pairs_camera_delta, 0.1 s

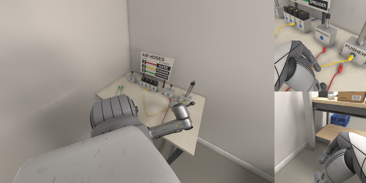R 518 554 237, 20 26 94, 94 22 -26, 10, tips 17 32 122, 18 70 124, 7 47 80, -11 44 72. L 333 144 736, 57 50 65, 38 53 -75, 16, tips 16 -27 122, 18 -72 124, 6 -47 80, -11 -43 71. Base. Head 70 41. Camera 1483, 0 -75 -66

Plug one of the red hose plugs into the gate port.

R: position x=+0 y=+0 z=+0 grip=+1 thumb thumb_x=-1 thumb_y=-1 thumb_z=+0 index index_x=+0 index_y=+1 index_z=+0 middle middle_x=+0 middle_y=+0 middle_z=+0 ring ring_x=+0 ring_y=+0 ring_z=+0 | L: position x=+1 y=-9 z=+16 rotation rx=-0.5 ry=-6.9 rz=-6.6 grip=-5 thumb thumb_x=+0 thumb_y=-4 thumb_z=-1 index index_x=+0 index_y=+4 index_z=-1 middle middle_x=+0 middle_y=-1 middle_z=-1 ring ring_x=+0 ring_y=+0 ring_z=-1 | base forward=+0 left=+0 turn_left=+0.0 | head pan=-0.1 tilt=+0.0
